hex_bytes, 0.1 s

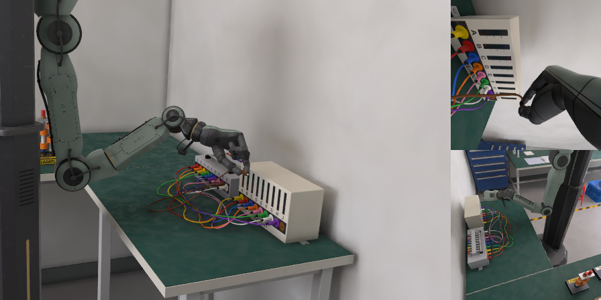R 86 469 1561, 48 56 -68, 87 -23 43, 0, tips 19 43 148, 22 69 150, 8 54 76, -13 52 68. Base. Camera 663, 2 26 97, 100 -8 0

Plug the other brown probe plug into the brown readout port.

8428E87F378D82B7C6FFF800800800800800800800800800800800800800800800
